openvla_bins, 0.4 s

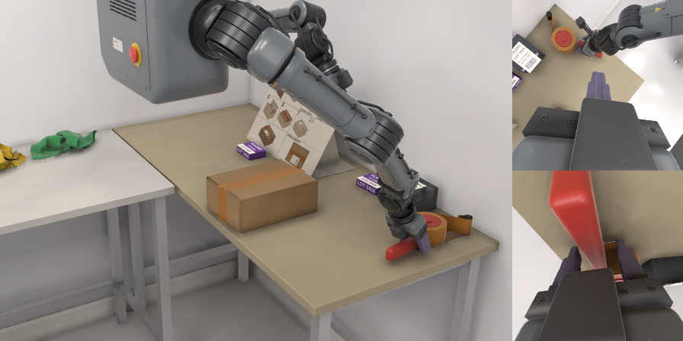R 422 195 1885, 38 65 66, -65 -32 69, 60. L 240 -130 1769, 49 87 8, -50 35 -79, 0. Base. Camera 972, 1 -91 -41

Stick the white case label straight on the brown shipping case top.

126 124 125 128 128 128 163 128 128 128 128 128 128 0 128 128 128
